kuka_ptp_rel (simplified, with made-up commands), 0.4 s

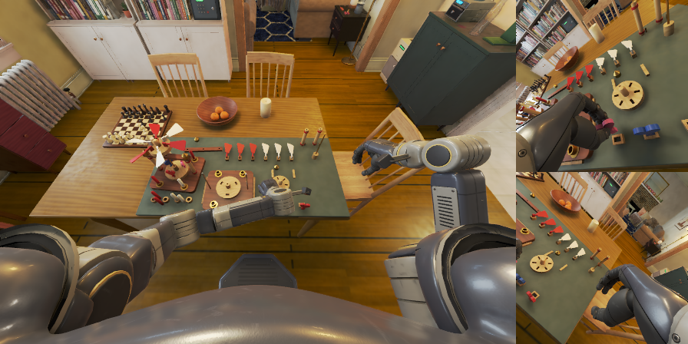R joints 89 48 -68 118 56 -86 -1, 414 -339 318, 0 0 -100, 98 18 0, 30, tips 15 24 125, 23 69 125, 7 69 126, -10 41 66, -21 39 59. L joints -5 29 -72 78 -9 -87 90, 413 -59 90, 0 0 -100, -96 -26 0, 3, tips 16 -36 124, 23 -54 126, 7 -55 125, -9 -41 58, -21 -41 53. Torso joints 688. Base. Head 0 58. Camera 102 -2 785, 53 0 -85, 0 -100 0

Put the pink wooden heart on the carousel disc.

R: PTP_REL {A1 -0.04, A2 0.01, A3 -0.01, A4 0.02, A5 -0.04, A6 -0.01, A7 0.06}
R: GRIP(30.6)
L: PTP_REL {A1 3.61, A2 0.21, A3 -1.27, A4 2.63, A5 0.55, A6 2.49, A7 -5.56}
L: GRIP(0.0)
L: SET_ring({ring_x -0.9, ring_y -0.7, ring_z -0.7})
L: SET_little({little_x -0.3, little_y -0.9, little_z -1.0})
